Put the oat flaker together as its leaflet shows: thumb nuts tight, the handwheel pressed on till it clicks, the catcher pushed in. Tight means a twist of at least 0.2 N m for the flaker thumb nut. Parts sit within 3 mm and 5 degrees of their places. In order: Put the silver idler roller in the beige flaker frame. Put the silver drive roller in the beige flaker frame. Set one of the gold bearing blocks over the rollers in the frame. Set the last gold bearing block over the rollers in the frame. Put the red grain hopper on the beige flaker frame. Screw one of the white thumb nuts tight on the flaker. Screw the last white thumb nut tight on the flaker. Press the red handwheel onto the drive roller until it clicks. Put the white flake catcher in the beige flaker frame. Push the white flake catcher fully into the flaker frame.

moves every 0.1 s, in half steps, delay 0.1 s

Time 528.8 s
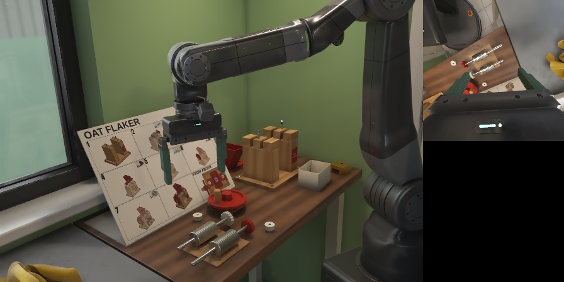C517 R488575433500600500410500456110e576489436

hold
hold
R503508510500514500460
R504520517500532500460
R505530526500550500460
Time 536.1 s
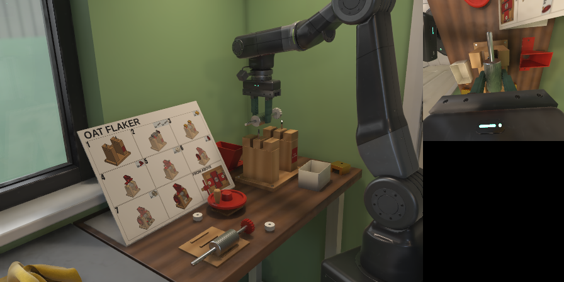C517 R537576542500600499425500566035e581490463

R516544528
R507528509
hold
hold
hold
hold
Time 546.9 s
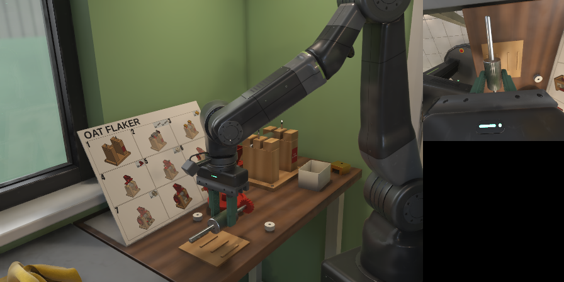C517 R501605440499600500426500567035e574490436

R522458546508500507500
R533438568511500511500
R536428582514500514500
R539428589515500517500
R542432593515500517500
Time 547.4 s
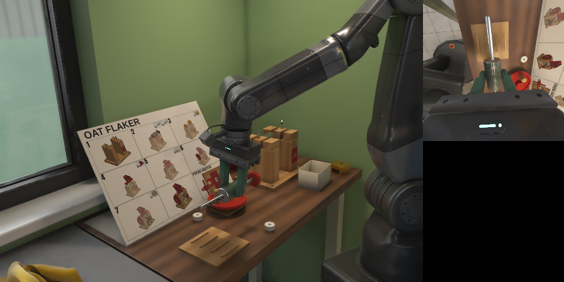C517 R509590458488599510427485566035e596486440

R544440598517500516500
R545450601519500517500
R547464606518500518500
R548476608520500521500
R550484611520502519500
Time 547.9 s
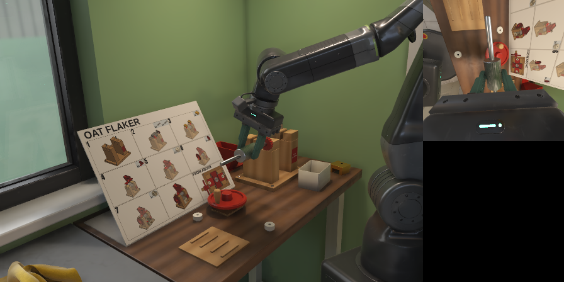C517 R520579483473594523430465562035e613487438

R550490609520502519500
R550494611520500519500
R550494611520500519500
R550492609520500519500
R549492607518502518500
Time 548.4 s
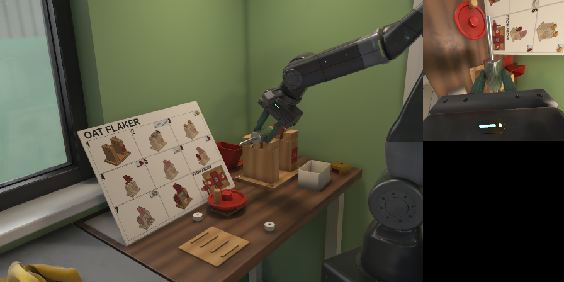C517 R535577516455580539440440553035e614488429

R546492599517502516500
R542494593517502516500
R538498582515500515500
R533502572513500512500
R525516549508502507500
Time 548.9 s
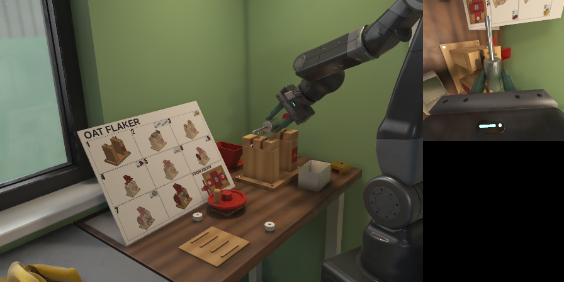C517 R545577537445568549449426545035e604487433

R514530525505502504500
R505522509
hold
hold
hold
hold
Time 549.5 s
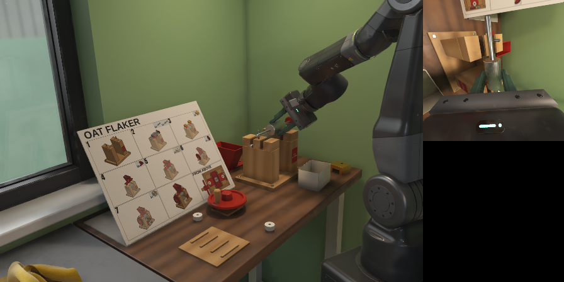C517 R547582543444565551452424543035e600486441

hold
hold
R499498497
hold
R501498498502500501500
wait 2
R501502498
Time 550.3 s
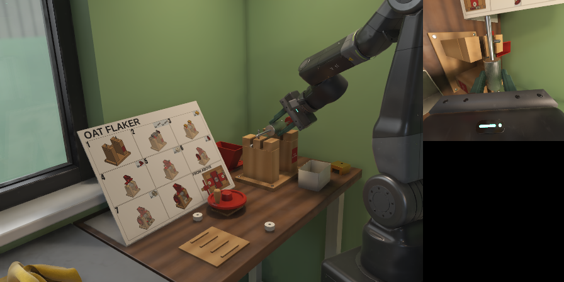C517 R547582543444565551452424543035e600486441

R502506501
R502504501
R499502497
R498500495
R497500497
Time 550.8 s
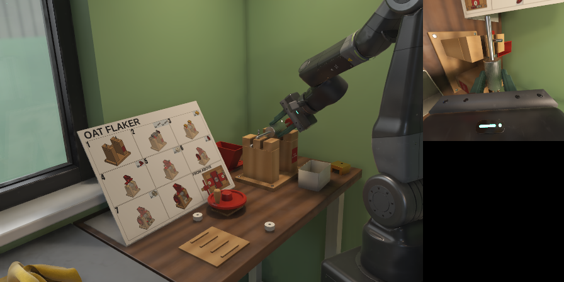C517 R547583543444565551452424543035e599486442

R501502498
R502506501
R502512501
R500514500
R501516498
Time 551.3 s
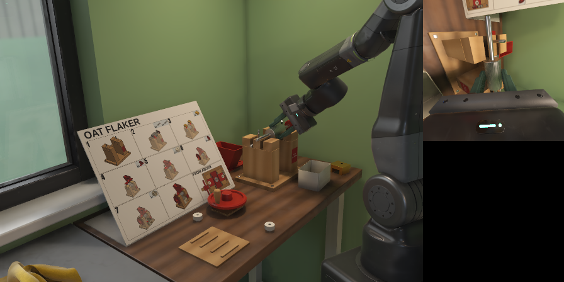C517 R547585543444565551452424543035e599486443

R501518498
R503520499
R503522499
R501518498
R501512498
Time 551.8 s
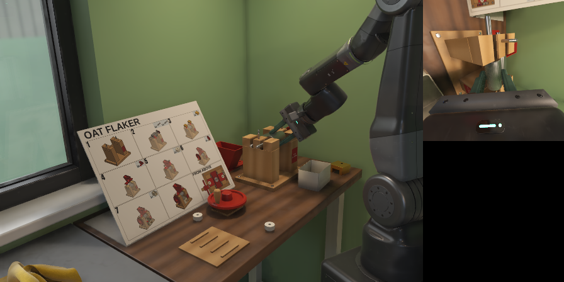C517 R547591543444565551452424543035e597487448

R501504498
hold
hold
R500500500500498500515
R500500500500498500510
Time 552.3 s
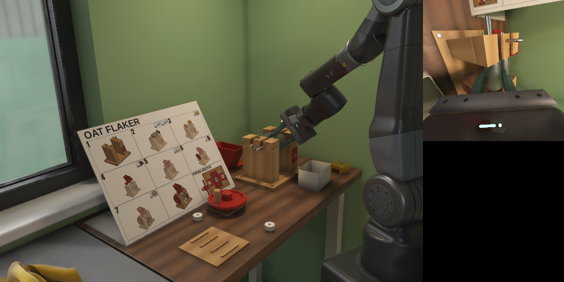C517 R547593543443565551452424543035e596487449

R501500498500500500500
hold
R505492493
R518480483
R525472476
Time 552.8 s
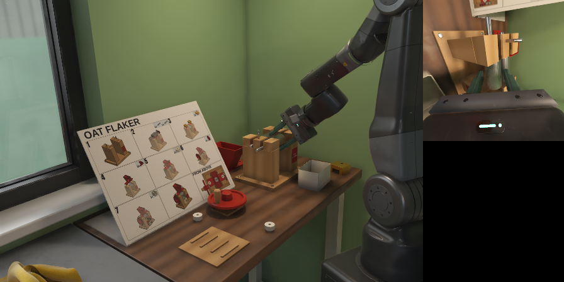C517 R548592542443565551452424543045e597487448

R527470476
R520478482
hold
hold
hold
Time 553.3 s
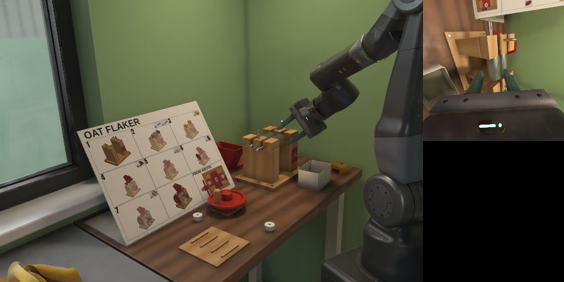C517 R553587537443565551452424543045e601486438

hold
hold
R518492503502490486527
R540486508504478469500
R561482514505466457500
R575484518502456447500
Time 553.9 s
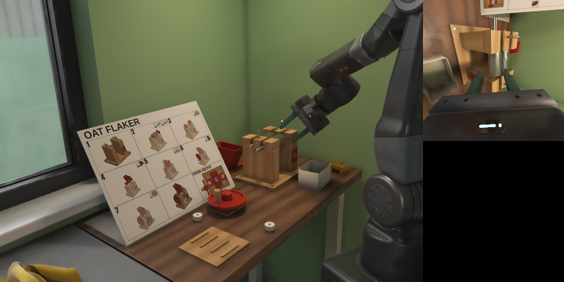C517 R558585538448572546436431535047e601486437

R583488519500448442500
R585494520498444443500
R587504519494440446500
R587516519490438451500
R586538518487436453500
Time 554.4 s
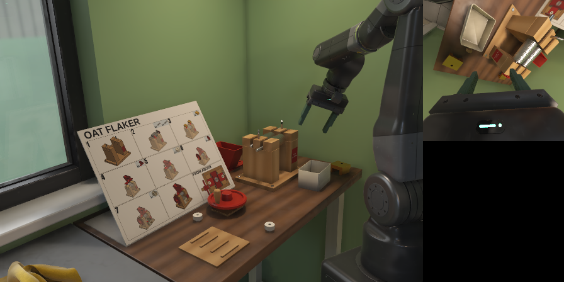C517 R579583543470592526405470497072e599487445

R584558517484436459500
R576570514484444465500
R563576511484452472500
R538572507488468482500
R518564503495486491500
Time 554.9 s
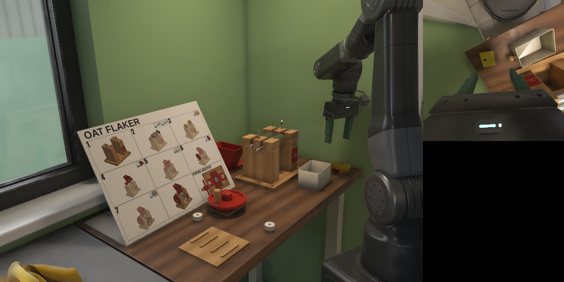C517 R600598547496600503415498448072e596490468

R505538498499496497500
R502512496
hold
hold
R501520498501500498500
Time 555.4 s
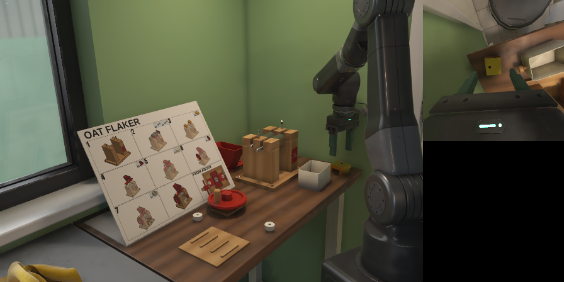C517 R603607548499600500418499442072e596492475

R501542498
R499550497
R499546497
R501536498
R501524498
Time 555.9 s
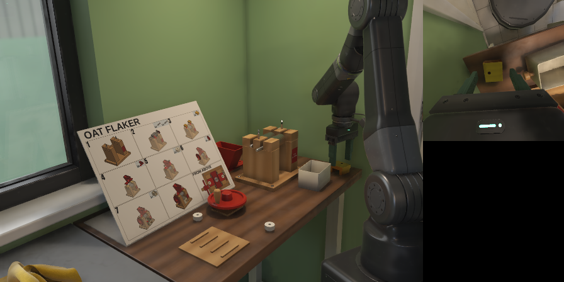C517 R603617548500600500418500442072e595494481

R499512497500500500500
hold
hold
hold
R501498498500500500460
R501498498500500500460
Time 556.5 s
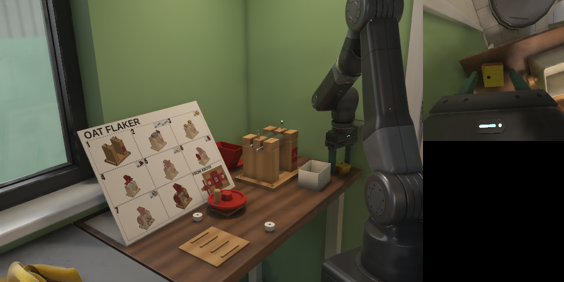C517 R603620548500600500418500442072e594495483

R500498500500500500460
R500498500500500500460
R501500498500500500460
R501500498500500500490
R499486497500500500490
R499462497500500500490
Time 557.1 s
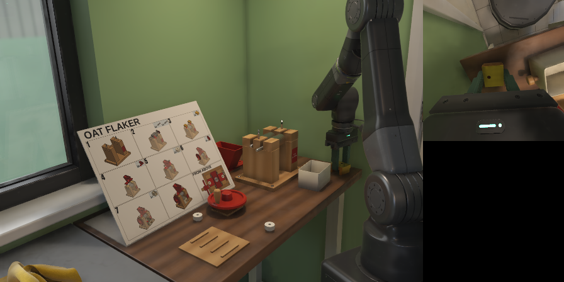C517 R603620548500600500418500442043e594495483

R501444498
R501438498
R499454497
R498478499
R500494500
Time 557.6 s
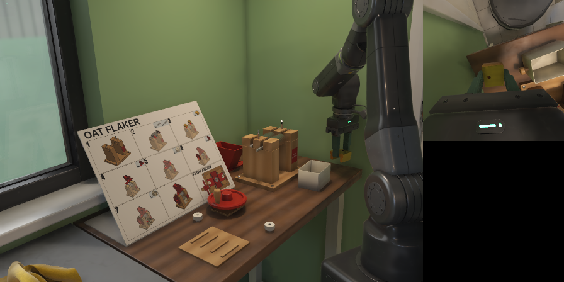C517 R603608548500600500418500442043e595492475

hold
hold
R487468499500498500500
R473436502500496500500
R464408503501496498500
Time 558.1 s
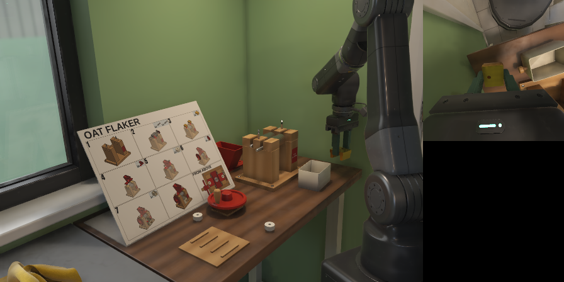C517 R601603548500600500419500441043e595491471

R459396505500496500500
R455388505500494500500
R448394507500492500500
R431416511500490500500
R412444514499488502500
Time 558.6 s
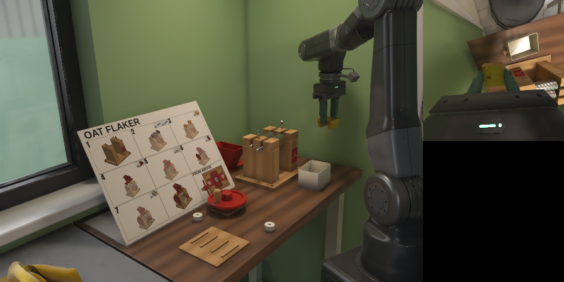C517 R588576550501600500423501437043e594489462

R396472516499486502500
R387492516502486501500
R392500516502486501500
R406506513499488502500
R438522509499492502500
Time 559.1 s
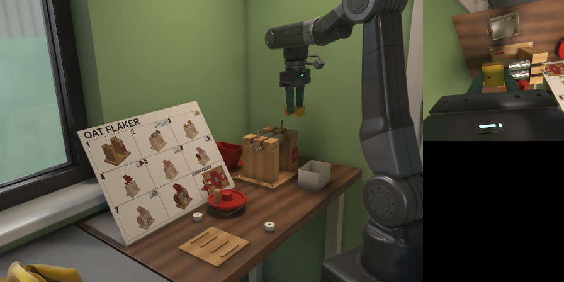C517 R562571554501600500431501428043e587491467

R470534505
R491522501502498501500
hold
R502498496
hold
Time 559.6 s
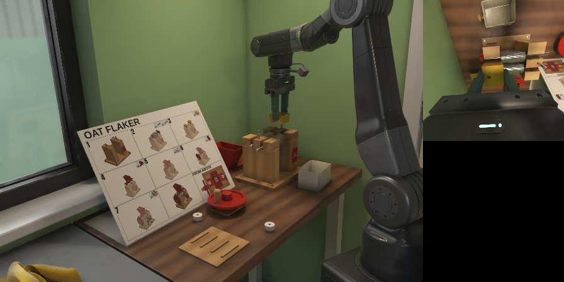C517 R553576556500600500434501425043e582492471

R503500499
R504506500499500502500
R506514500
R504516500
R501516498
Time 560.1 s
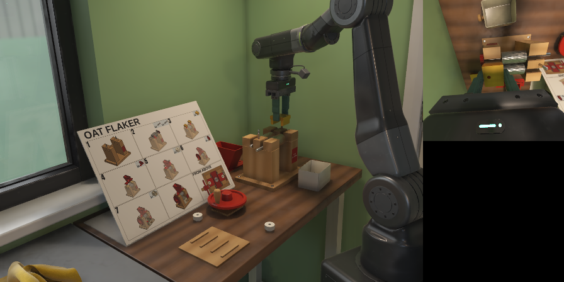C517 R554578556500600500434500425043e582492472

R501516498
R501514498
R501508498
R498504499
R501500498
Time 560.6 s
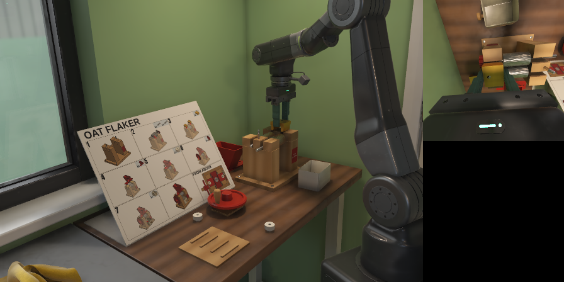C517 R554583556500600500434500425043e582493473

R503498497
R503498497
R502498496
hold
R499500497
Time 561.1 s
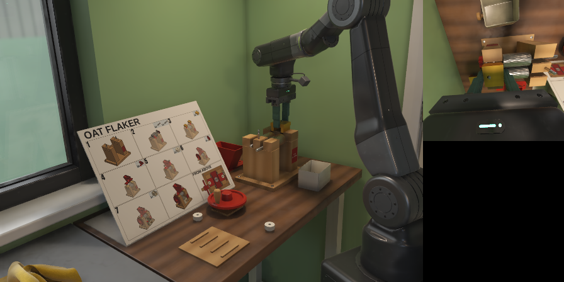C517 R554583556500600500434500425043e582493473

R499508497
R501514498
R503514499
R503512499
R501506498
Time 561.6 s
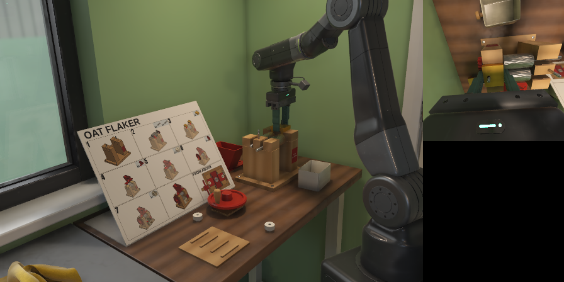C517 R554587556500600500434500425043e581493474

hold
R501504498500500500500
hold
hold
R501506498500500500514
hold
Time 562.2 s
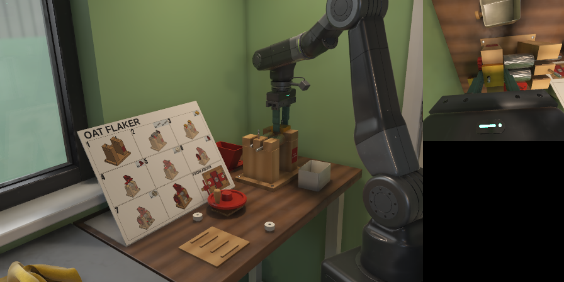C517 R554587556499600499434499425043e581494474

hold
hold
R501498498503500499500
hold
R501488498
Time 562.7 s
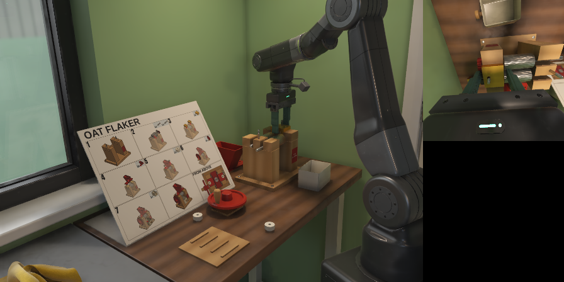C517 R554587556499600500434500425057e581494474

R501474498
R501464498
R501462498
R501472498
hold
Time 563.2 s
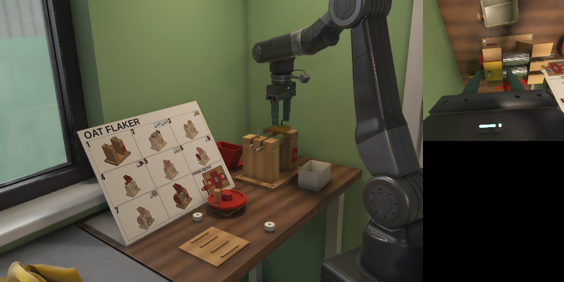C517 R554580556499600500434500425057e582493472

R501498498
hold
hold
R501500513500520500514
R499498530500542500500
R496498548500562500500
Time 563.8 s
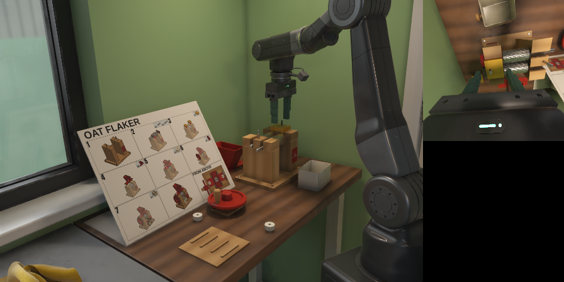C517 R554579558499600500426500433057e582493473

R495500559500578500500
R495500560500578500500
R495500554500570500500
R496502546500562500500
R498512542500560500500
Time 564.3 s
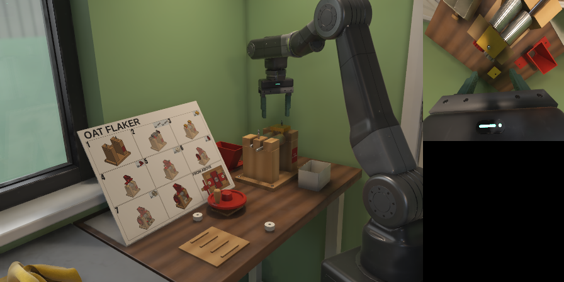C517 R552580573500600500400500493071e577499485

R497538550500570500500
R495564560500578500500
R494582556500572500500
R496588542502558501500
R499580523502536501500
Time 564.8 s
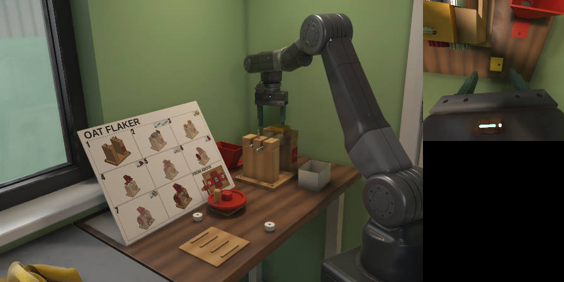C517 R551598589500600499419500559071e572511503

R499566508502516501500
R499536502502506501500
hold
R501498498
hold
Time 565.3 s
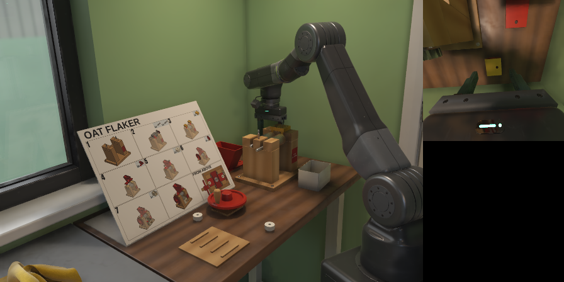C517 R551607590499600500424500565071e571514506

R501502498
R500518500501500498500
R501538503
R501548503
R502546501
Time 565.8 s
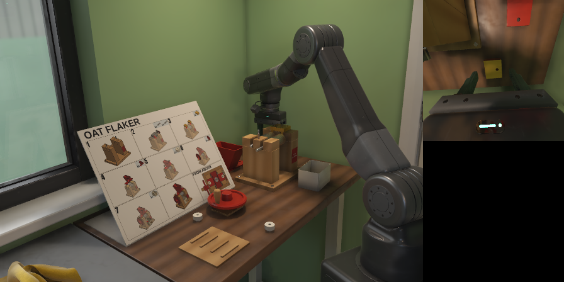C517 R551613591500600500424500565071e570515508

R501536498
R501524498
R501512498
hold
hold
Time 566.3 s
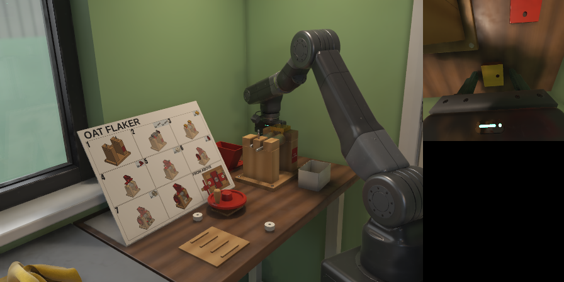C517 R551620591500600500424500565071e569518511

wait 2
R499498497500500500460
R499498497500500500460
R501498498500500500460
R501498498500500500460
R501498498500500500460
R501498498500500500490
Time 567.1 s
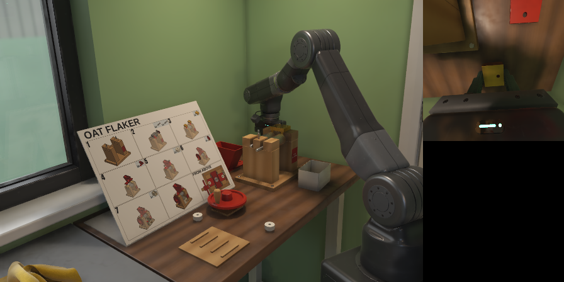C517 R551620591500600500424500565043e569518511

R501494498500500500490
R501474498500500500490
R500450500
R501438498
R501442498
R501464498
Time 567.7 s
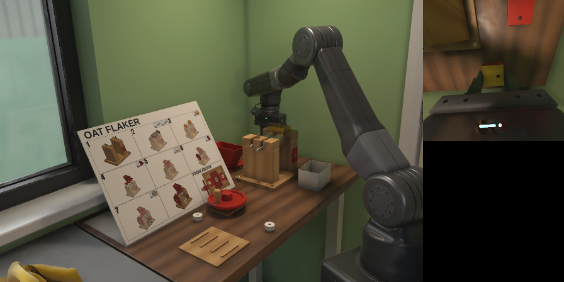C517 R551612591500600500424500565043e570516508

hold
hold
hold
R496470488502490501500
R492442473500480500500
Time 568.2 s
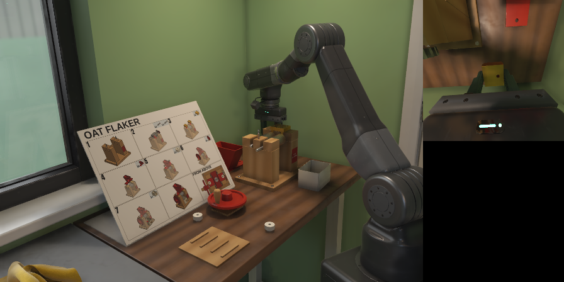C517 R551606590500600500422500563043e571513506

R489414459500472500500
R487402452500466500500
R487392447500460500500
R483396441500454500500
R480412427500444500500
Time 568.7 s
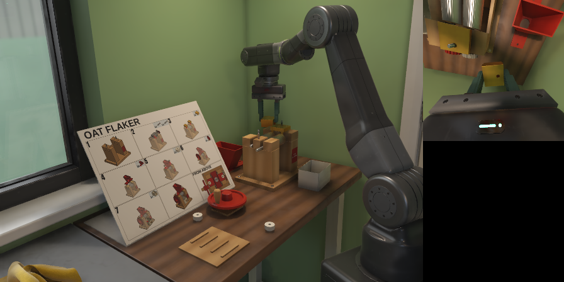C517 R547583579500600501407500537043e573504494

R476430412498432499500
R472458400498422499500
R469484392500416500500
R468496388500414500500
R470496393500416500500
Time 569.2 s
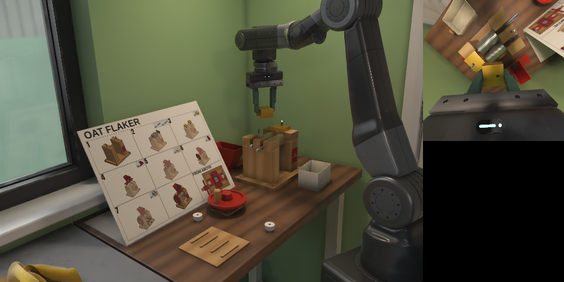C517 R539571550500600501408500460043e579492468

R476500412500430500500
R482506432498448499500
R489520459498468499500
R495532481500484500500
R499522493
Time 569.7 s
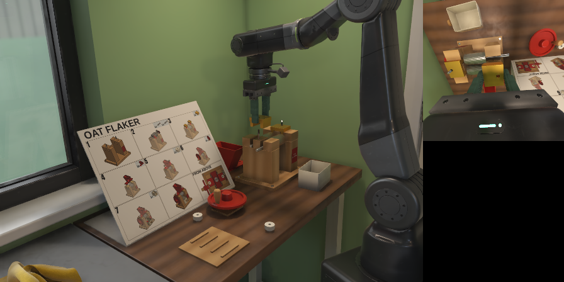C517 R534574534500600501433501426043e582490459

R501506498
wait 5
R503496499
hold
hold
hold
R503510499
R503522499
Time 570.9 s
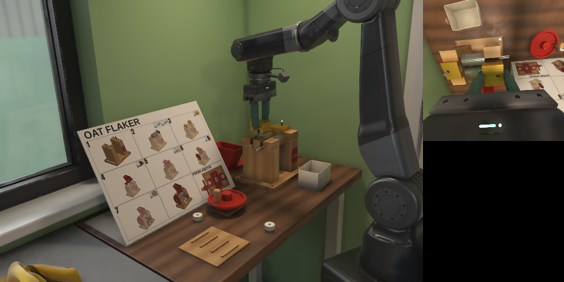C517 R534576534500600501433501425043e582490460

R503526499
R503522499
R501514498
R500506500
hold
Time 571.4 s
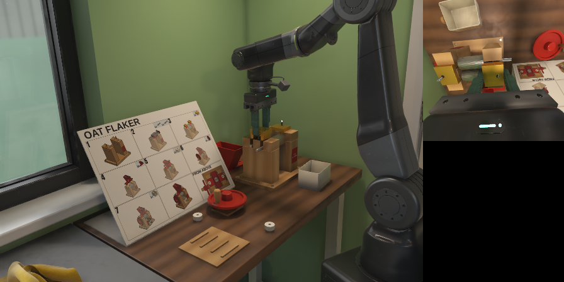C517 R535583534500600501433501425043e581490461

R504498500
R503498497
R503498497
R502498496
R499500497
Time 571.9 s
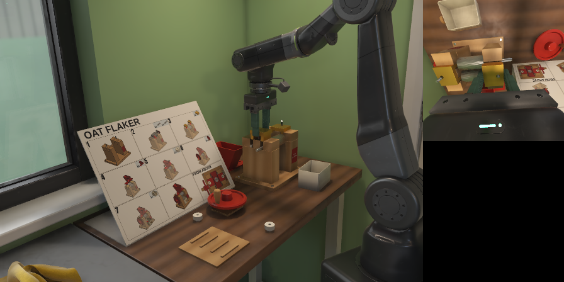C517 R535583534500600501433501425043e581490461

R501508498
R503514499
R503514499
R501512498
R501506498
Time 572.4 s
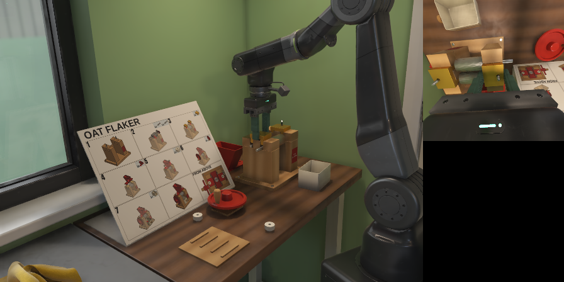C517 R535587534500600501433501425043e580490462

hold
hold
R503504499500500500514
hold
hold
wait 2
